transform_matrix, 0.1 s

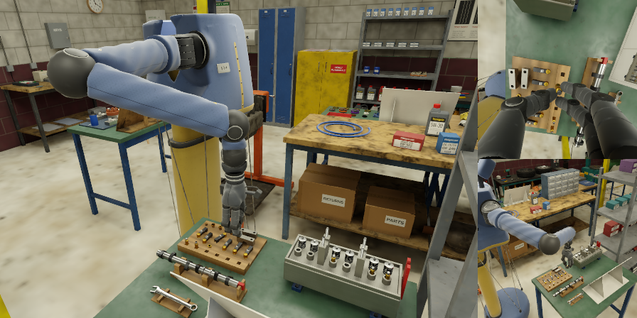R 575 -475 147, 0 0 -100, 31 -95 0, 0, tips 0 -11 176, 15 14 179, -15 7 176. Camera 1125 -1098 763, -59 69 -41, 77 64 -2
matrix: 0.949 0.315 -0.001 0.575 0.315 -0.949 0.002 -0.475 0.000 -0.002 -1.000 0.147; gripper: 0.000; thumb: 0.000 -0.011 0.176; index: 0.015 0.014 0.179; middle: -0.015 0.007 0.176

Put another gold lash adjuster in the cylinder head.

matrix: 0.948 0.319 0.004 0.625 0.318 -0.948 0.003 -0.458 0.004 -0.001 -1.000 0.167; thumb: 0.000 -0.006 0.174; index: 0.015 0.007 0.176
